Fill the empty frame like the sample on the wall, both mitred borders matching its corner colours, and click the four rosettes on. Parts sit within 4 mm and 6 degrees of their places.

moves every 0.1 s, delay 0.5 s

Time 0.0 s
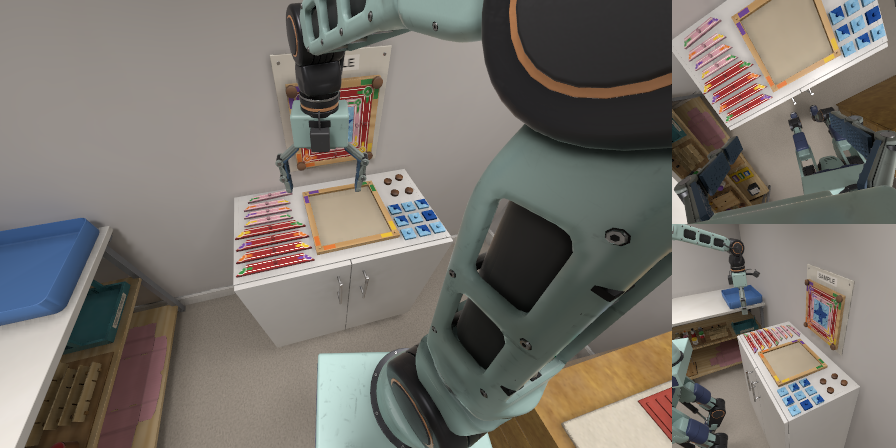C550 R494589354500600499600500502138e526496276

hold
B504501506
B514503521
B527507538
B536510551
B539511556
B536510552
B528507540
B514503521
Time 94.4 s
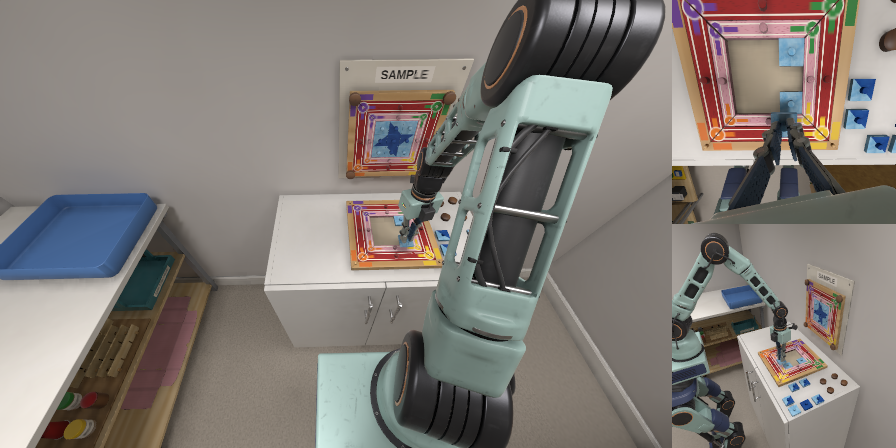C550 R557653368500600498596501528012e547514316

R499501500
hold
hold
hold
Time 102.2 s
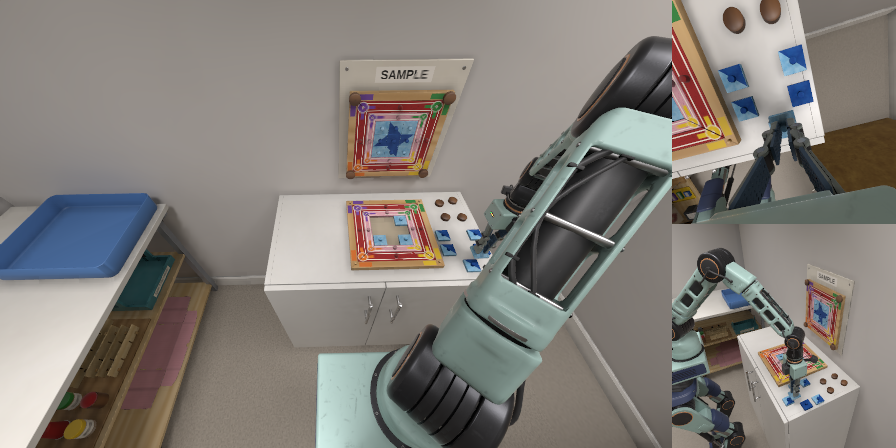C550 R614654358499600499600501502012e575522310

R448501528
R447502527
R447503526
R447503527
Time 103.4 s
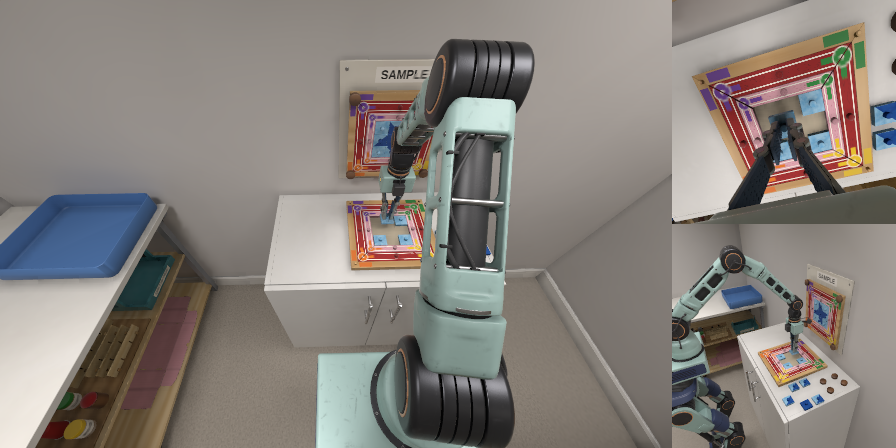C550 R546654394500600498600501502012e540526330

hold
hold
hold
hold
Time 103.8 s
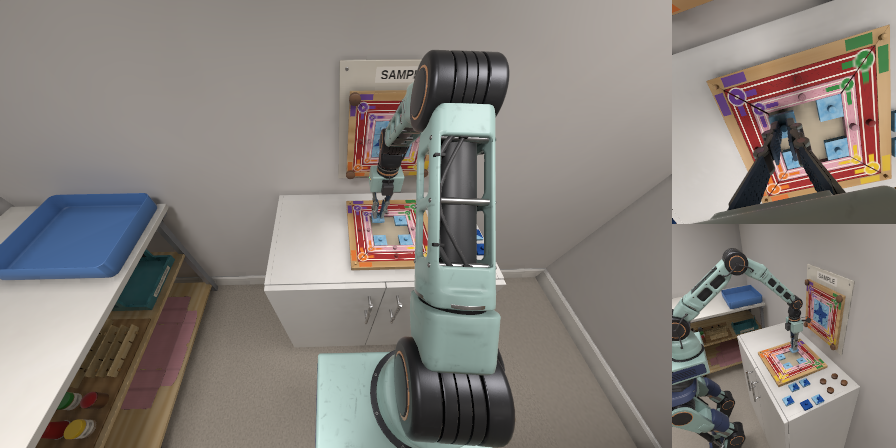C550 R538657397499600498600501502012e537529332

R500504500
R500508500
R499508500
R500506500
R500505500
R500505500
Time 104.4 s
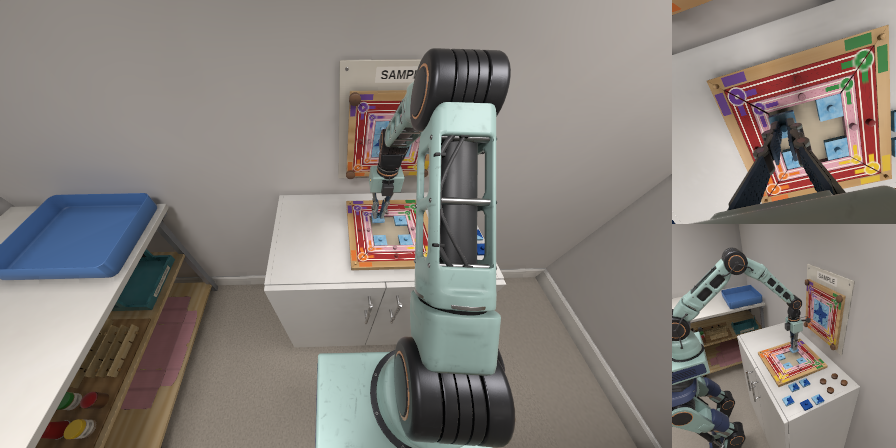C550 R538657397499600499600501502012e537529332

R499505501
R498505502
R498503502
R499502501
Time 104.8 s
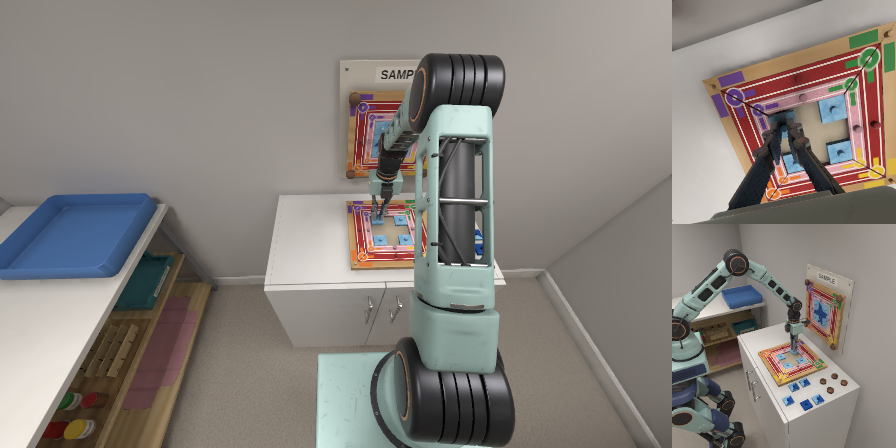C550 R538660397499600499600501502012e537530333

R500501500
hold
hold
hold
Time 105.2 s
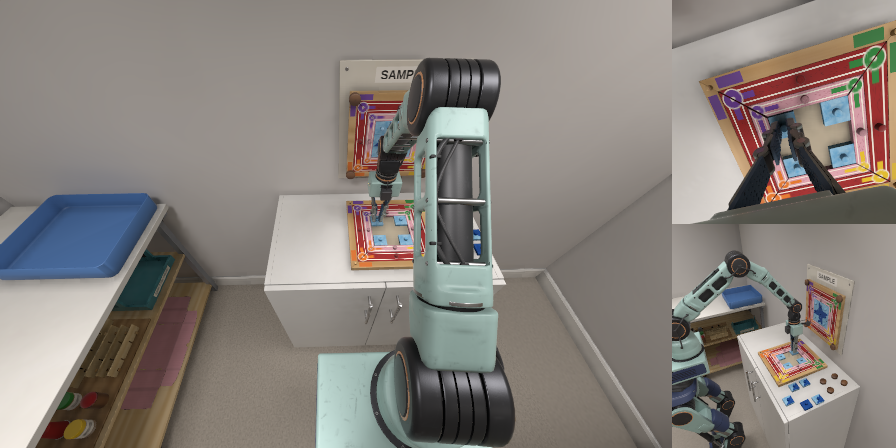C550 R538662398499600499600501502012e537532335

hold
R500501500500500500510
hold
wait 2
R500495500
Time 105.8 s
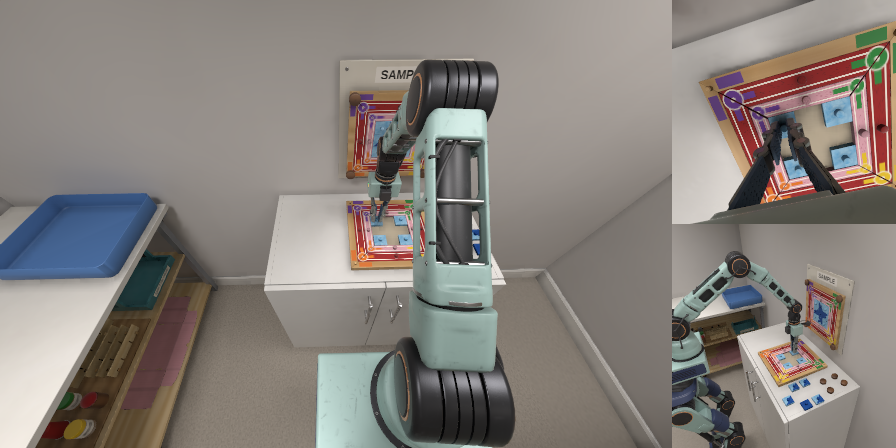C550 R538663398499600499600501502012e537532335

R500484500
R507480498500500500506
R519484495
R532490492
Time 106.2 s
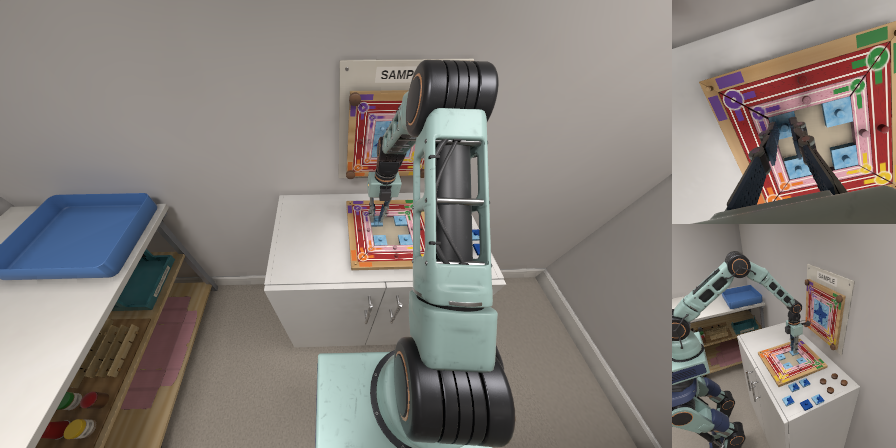C550 R538663398499600499600501502022e537532335

R543492490
R548495488
R548497488
R549499488
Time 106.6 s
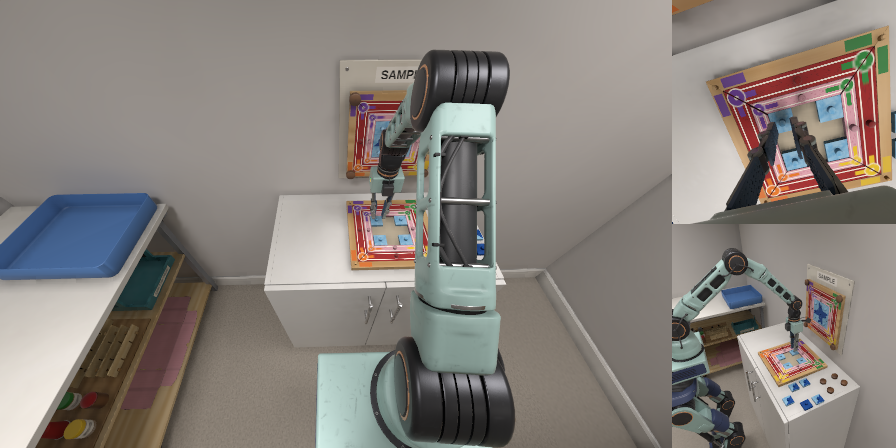C550 R539658398500600499600501502024e537529333

R549500488
R549502488
R548503488
R545505488
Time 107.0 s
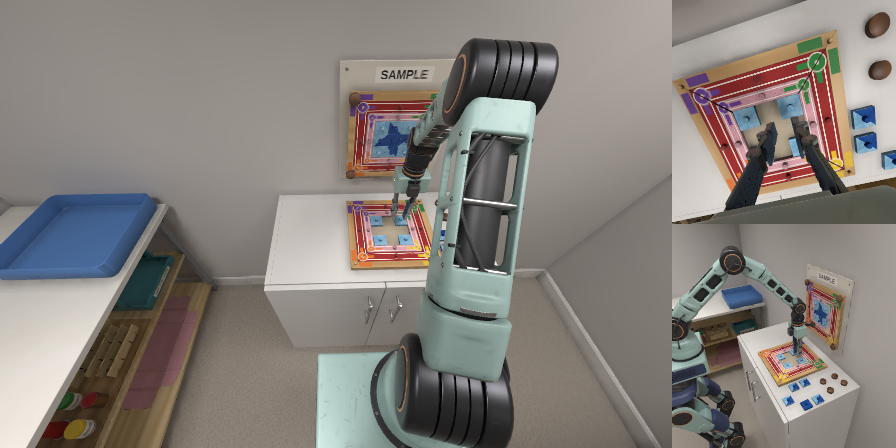C550 R559654392499600499600501502028e546526329

R538509490
R527510493
R516509496
R508505498
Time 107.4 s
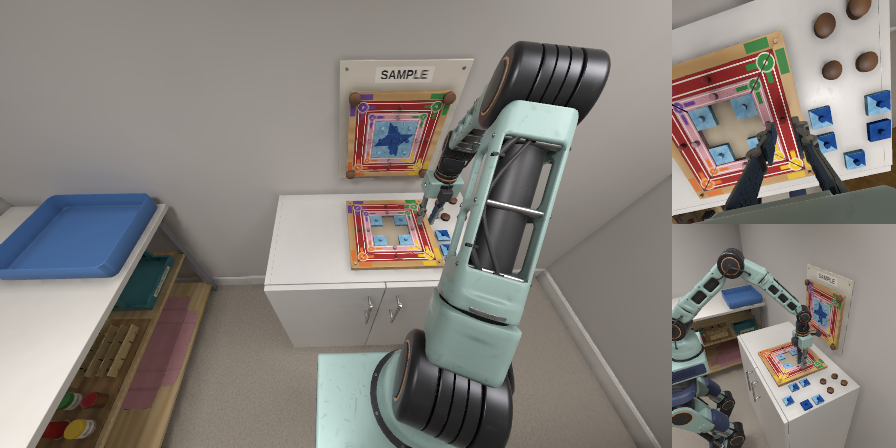C550 R577654388499600499600501502028e557526326

R503502500
R501500500
hold
hold
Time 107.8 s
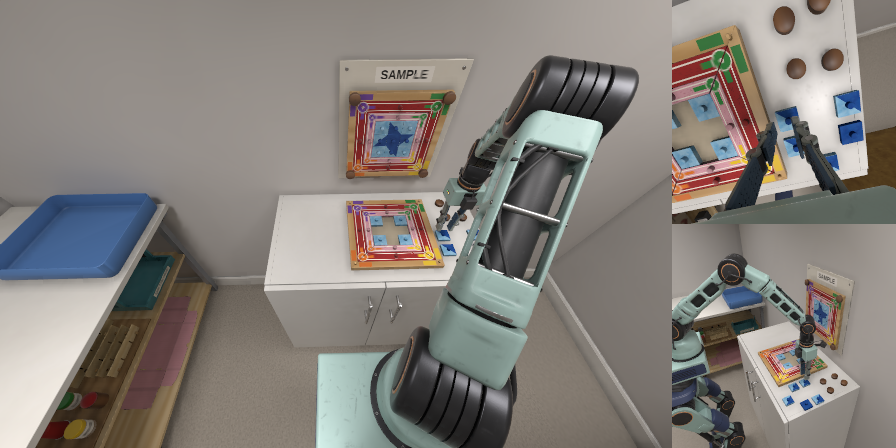C550 R594657383499600499600501502028e566529324

hold
hold
hold
R499506500500499500500
R498512499
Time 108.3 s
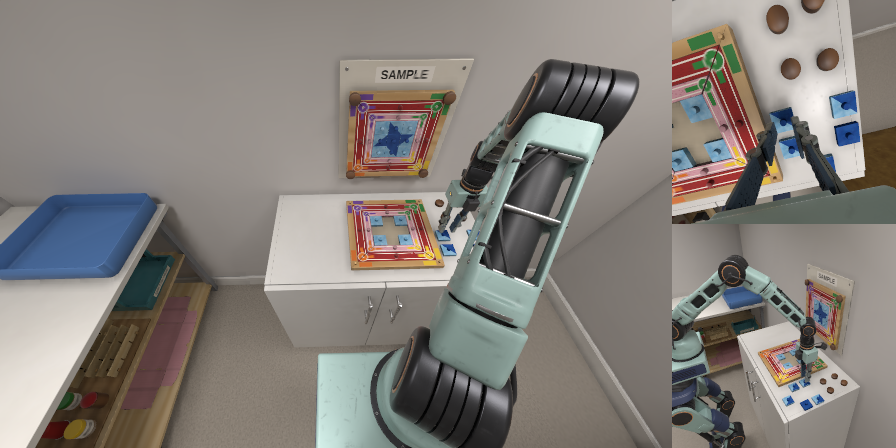C550 R596659383499600499600501502028e567530325

R499514499
R500511500
R500508500
R500505500
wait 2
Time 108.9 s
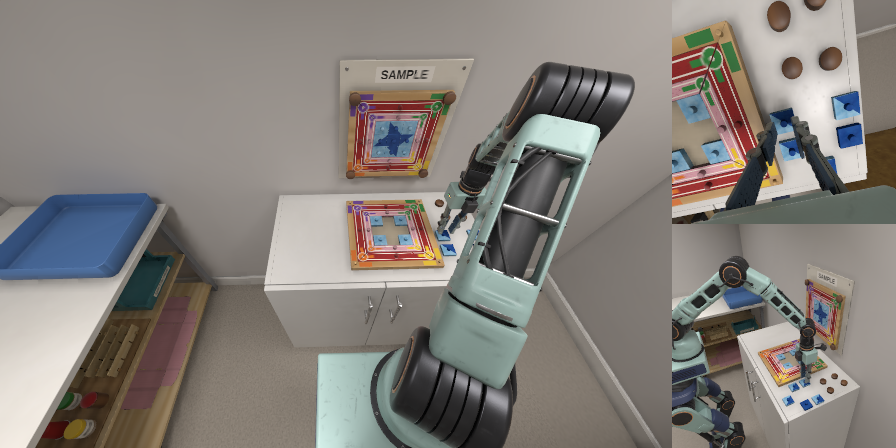C550 R596661382499600499600501503028e568531325

R500500500500500500472
hold
hold
hold
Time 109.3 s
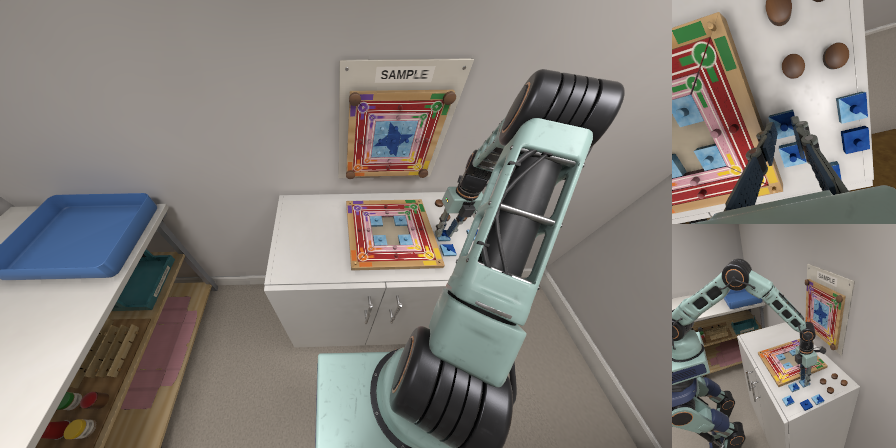C550 R596665382499600499600501503028e568534327

hold
hold
R500498500
R500488500
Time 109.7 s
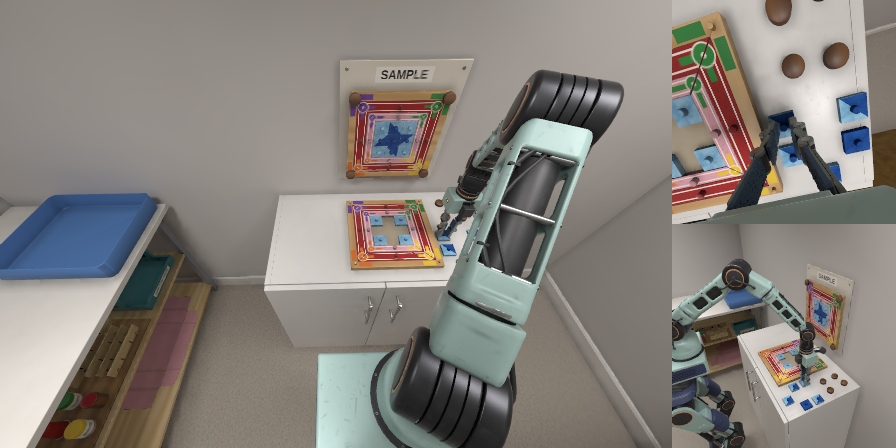C550 R596665382499600499600501503014e568534327

R498477500
R488476498
R475481497
R463487495
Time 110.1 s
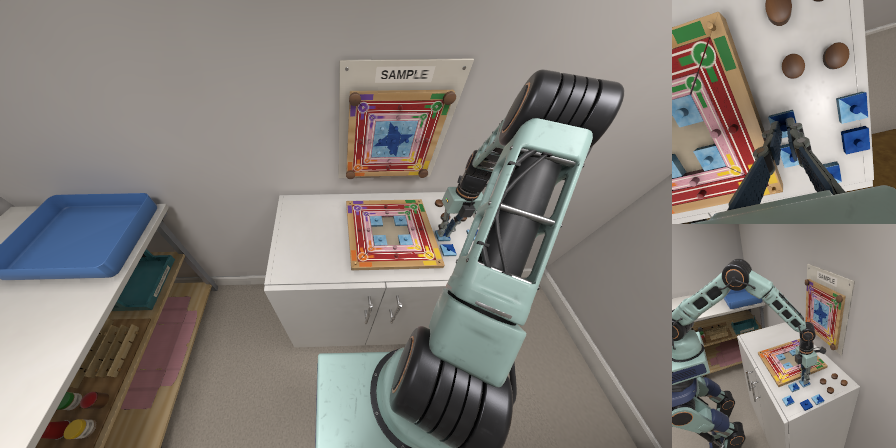C550 R596665382499600499600501503012e568534327

R456491494499500500500
R454496494
R453499493
R453501493
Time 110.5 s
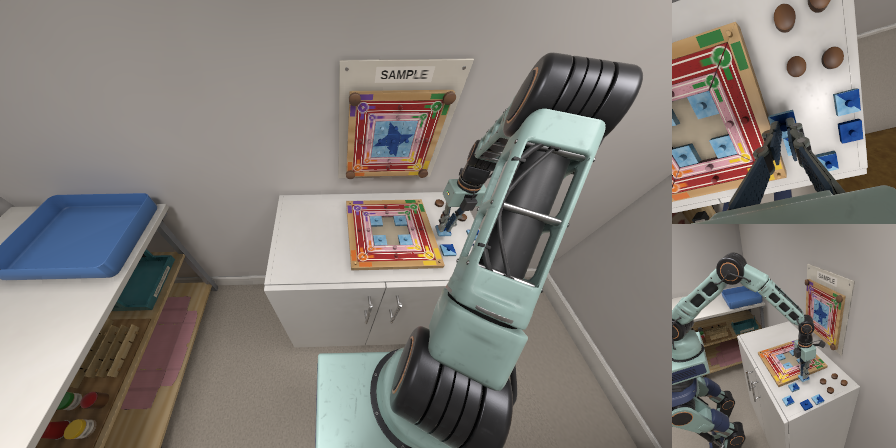C550 R594657382499600499600501502012e566528324

R454502494
R460506495
R468508496
R479508497500501501500
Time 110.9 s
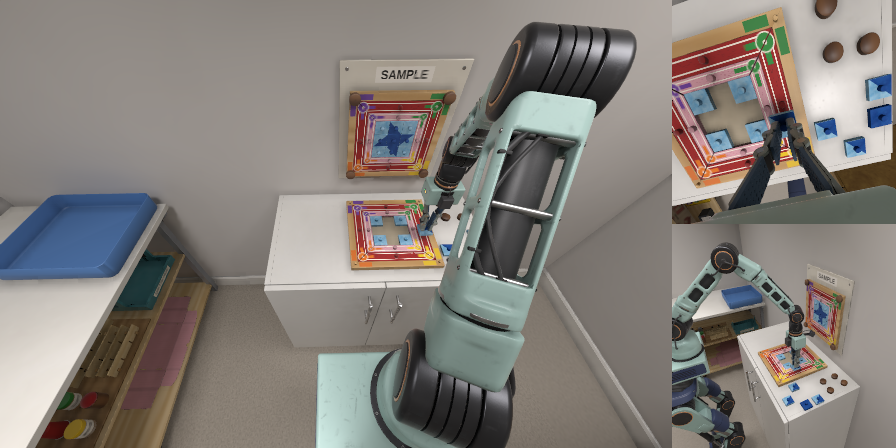C550 R576653380500600499600500502012e555521322

R488506498
R495504499
hold
hold
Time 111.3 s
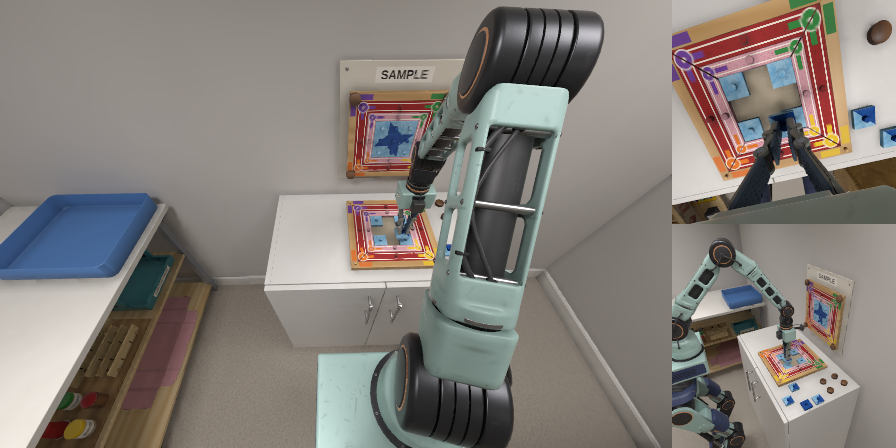C550 R554655377500600499600500502012e546518321

hold
hold
hold
hold
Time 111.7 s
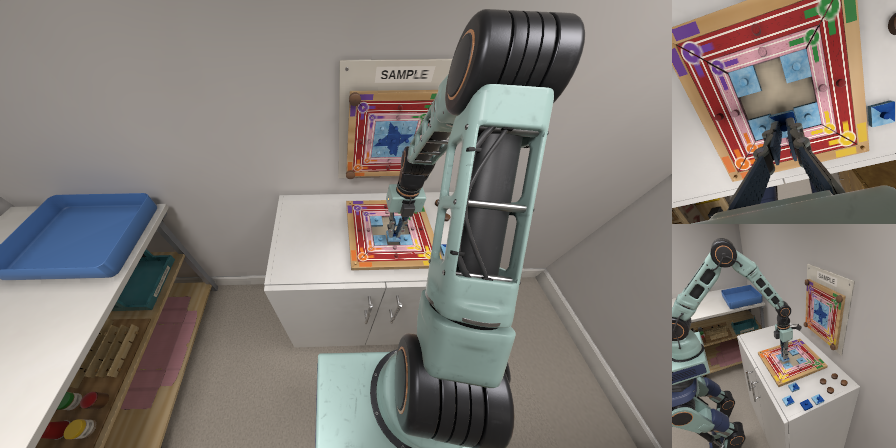C550 R549657376499600499600501502012e543519322

R500503499
R499507499500499499500
R499508499
R500506500
R500505500
R500505500
R500505499
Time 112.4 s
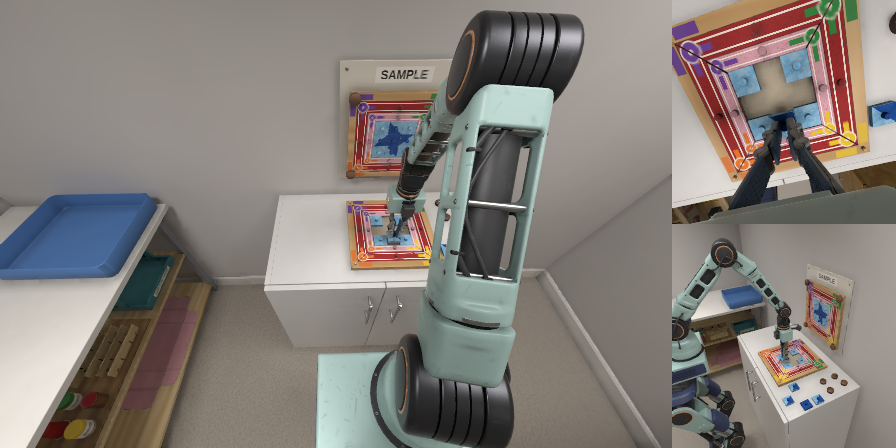C550 R550658376499600499600501502012e543519323

R500505498
R500504499
hold
R500501500
